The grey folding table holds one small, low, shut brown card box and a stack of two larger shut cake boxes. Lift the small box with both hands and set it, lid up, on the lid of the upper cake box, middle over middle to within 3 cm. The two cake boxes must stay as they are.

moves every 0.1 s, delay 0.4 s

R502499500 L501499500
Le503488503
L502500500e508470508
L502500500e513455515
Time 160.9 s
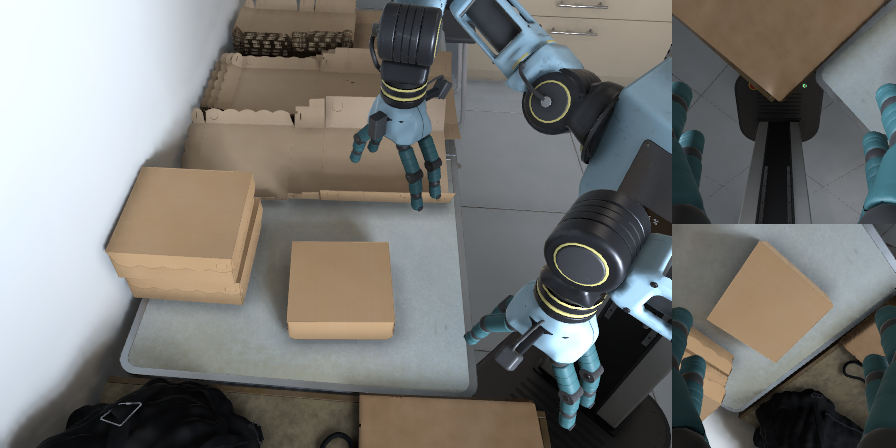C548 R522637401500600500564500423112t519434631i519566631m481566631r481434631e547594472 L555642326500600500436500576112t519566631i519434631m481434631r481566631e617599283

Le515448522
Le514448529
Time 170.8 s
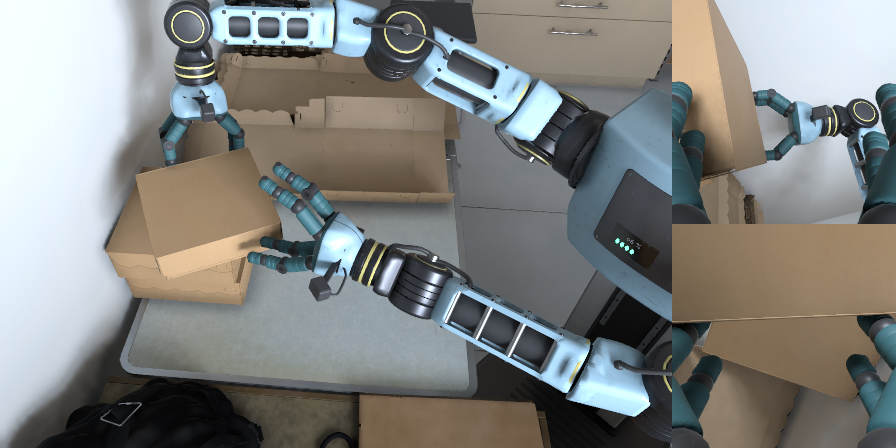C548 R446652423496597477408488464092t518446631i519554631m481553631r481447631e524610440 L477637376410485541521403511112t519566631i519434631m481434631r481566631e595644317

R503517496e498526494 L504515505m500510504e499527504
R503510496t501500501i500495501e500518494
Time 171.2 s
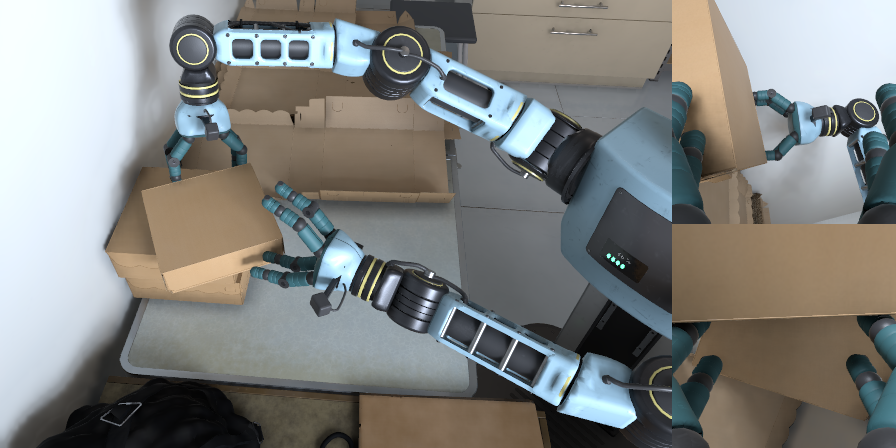C548 R446660423496597477408488463092t519446631i519554631m481553631r481447631e524619439 L478645377410485541521403511112t519566631i519434631m481435631r481566631e595653317

hold
Lm500508503
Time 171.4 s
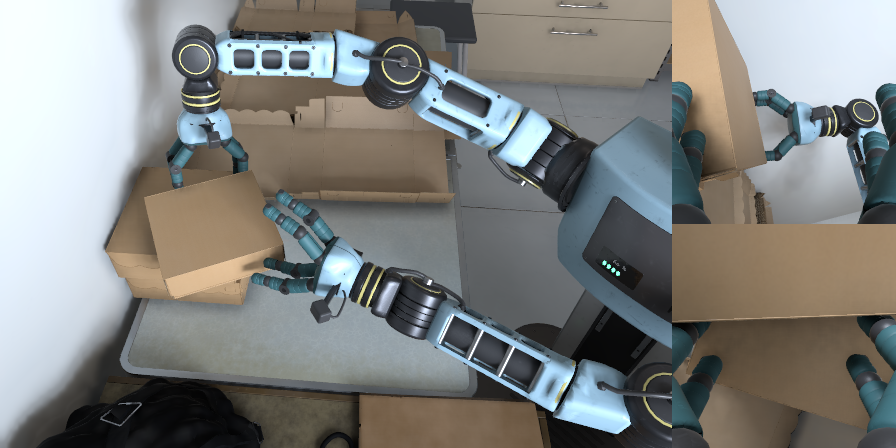C548 R446663423496597477408488463092t519446631i519554631m481553631r481447631e524621439 L478648376410485541521403511112t519566631i519434631m481435631r481566631e595654317

hold
hold
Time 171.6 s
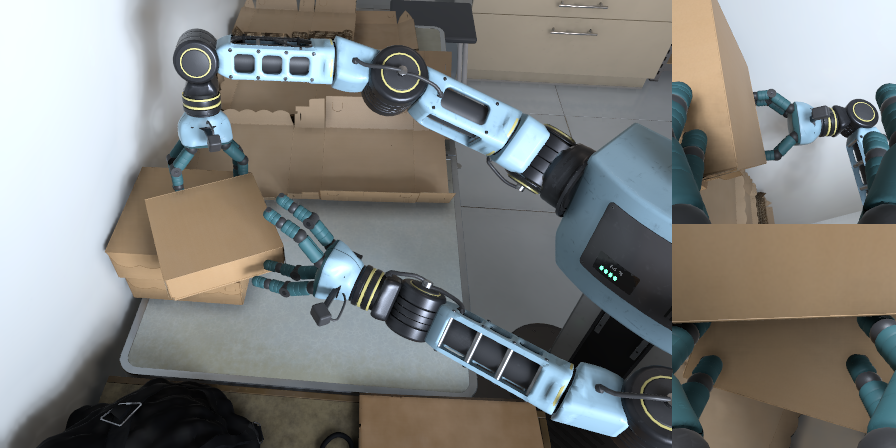C548 R446664423496597477408488464092t519446631i519554631m481553631r481447631e524623438 L478649376410485541521403511112t519566631i519434631m481435632r481566631e595656317

R499498505498499504500t502486499i500508502m500513500r500487500 L507497499m500507502
R496494515496499508500t502484499i500510502 L511497492
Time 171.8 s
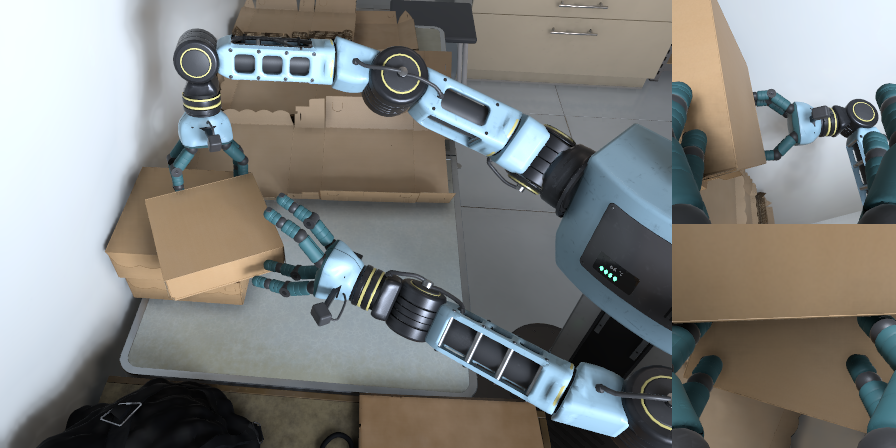C548 R446664423496597477408488464092t518447632i519554631m481553631r481447631e524623438 L478649376410485541521403511112t519566631i519434631m481435632r481566631e595655317

R496478518495498513500t502484498i500512501 L521496484
R501461513496497516500t500494499i500507499 L532495479m500499500
R514449493500493519500t499502500 L547493476m500494498
